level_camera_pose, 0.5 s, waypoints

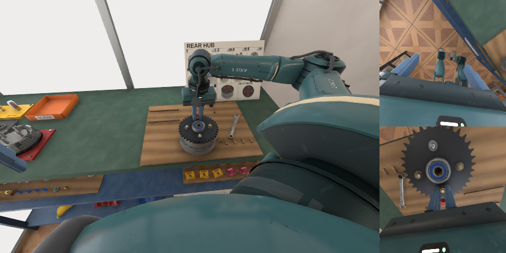R 30 379 413, 0 100 0, -100 0 -10, 12. L -353 230 86, 0 100 0, 79 0 62, 110. Base. Head -38 47. Camera 491, 0 73 69, 100 0 0
R508595353500600500400500490012 L412557271500600500579500562110 B500500500 E500500

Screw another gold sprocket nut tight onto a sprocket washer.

R508595353500600500411500545000 E501500
